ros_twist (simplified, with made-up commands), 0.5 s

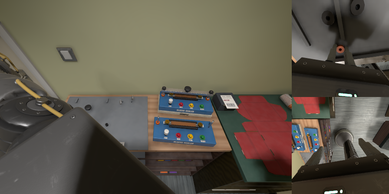R 370 -290 1365, 0 0 -100, -61 -79 0, 110. L 97 573 871, 0 0 -100, 27 -96 0, 23. Head 40 49. Camera 110 50 1594, 51 42 -75, 64 -77 0

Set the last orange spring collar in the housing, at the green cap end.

right_twist: {linear: {x: 0.000, y: 0.000, z: 0.000}, angular: {x: 0.00, y: 0.00, z: 0.00}}
right_gripper: {position: 0.110}
left_twist: {linear: {x: 0.036, y: -0.019, z: 0.055}, angular: {x: 0.00, y: 0.00, z: -0.02}}
left_gripper: {position: 0.018}
head: {pan: 0.00, tilt: 0.00}
